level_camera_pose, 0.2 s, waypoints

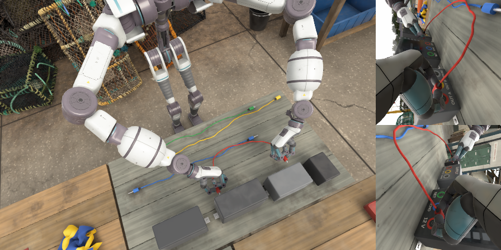R 18 1066 234, 28 74 -61, 92 -3 39, 3, tips 25 41 133, 27 73 136, 8 56 79. L 346 1069 375, 22 74 -63, 92 5 38, 3, tips 25 -42 133, 27 -74 135, 9 -55 78. Base. Camera 1149, -10 87 48, 99 12 0
R505767308528574439592497539003t500500500i500500500m500500500 L586767344522574437592505538003t500500500i500500500m500500500 B500500500

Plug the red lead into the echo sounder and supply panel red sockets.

R505772307529575441592494539000t501507497i502493496 L587772342521575437592506538000t501494498i501506497
